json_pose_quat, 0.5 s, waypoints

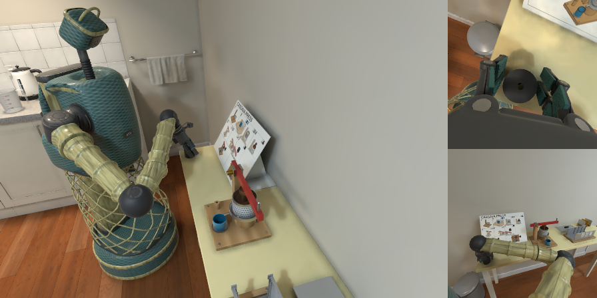R 447 176 32, 27 30 -92, 73 -69 -1, 66. Camera 1162 -769 767, -41 74 -53, 89 45 -4
{"arm": {"position": [0.447, 0.176, 0.032], "rotation": [0.084, -0.900, -0.386, -0.187], "gripper": 0.066}}

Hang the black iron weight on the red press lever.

{"arm": {"position": [0.447, 0.175, 0.049], "gripper": 0.030}}
